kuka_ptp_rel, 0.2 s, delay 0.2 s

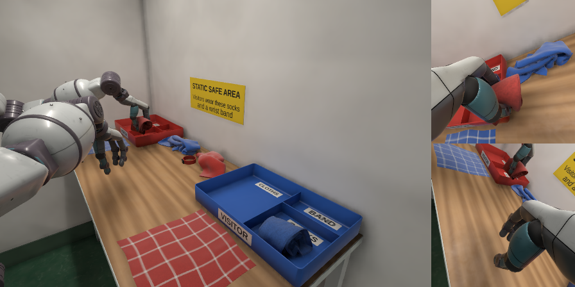R joints 41 46 -60 121 40 -60 20, 512 -54 101, 0 1 -100, 70 71 1, 42, tips 21 26 153, 30 89 155, 6 89 155. L joints 34 28 -24 99 12 -85 43, 724 264 128, 0 0 -100, -95 -33 0, 13, tips 22 -40 153, 29 -74 155, 6 -72 155. Torso joints 570. Base. Camera 382 -884 477, 54 76 -36, 82 -57 1

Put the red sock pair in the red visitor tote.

R: GRIP(42.5)
L: PTP_REL {A1 0.79, A2 1.88, A3 1.14, A4 -3.29, A5 4.39, A6 4.08, A7 -5.40}
L: GRIP(0.5)
L: SET_thumb({thumb_x 0.3, thumb_y 1.4, thumb_z 0.2})
L: SET_index({index_x 0.1, index_y -1.0, index_z 0.0})
